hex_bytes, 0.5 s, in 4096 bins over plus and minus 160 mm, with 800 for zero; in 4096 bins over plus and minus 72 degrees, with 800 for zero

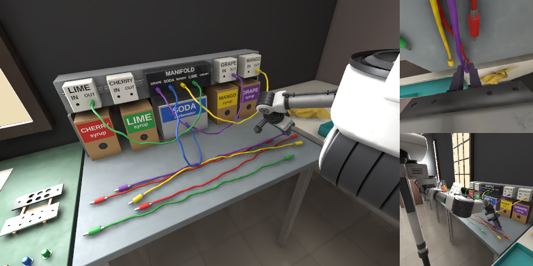R 351 443 677, 58 76 29, -45 0 89, 14. Base. Camera 499, -3 54 84, 100 5 0

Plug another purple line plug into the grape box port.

7A599380B5AE808544FF3800800800
